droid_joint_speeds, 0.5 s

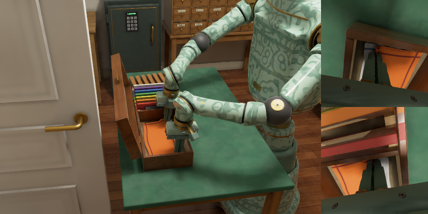R joints 63 6 -71 63 81 -101 1, 544 -42 863, 11 -1 -99, -99 13 -11, 2. L joints 61 22 -64 67 84 -98 -29, 569 168 861, 10 -3 -99, 99 -12 10, 2. Torso joints 377. Base. Camera 900 1013 1657, -25 -80 -55, -96 29 0

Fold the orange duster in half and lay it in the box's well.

[-0.02, 0.00, 0.01, -0.01, 0.04, -0.02, 0.01, 1.00, -0.02, 0.00, -0.01, 0.00, 0.03, -0.03, 0.02, 1.00, 0.000, 0.000, 0.000, 0.000]
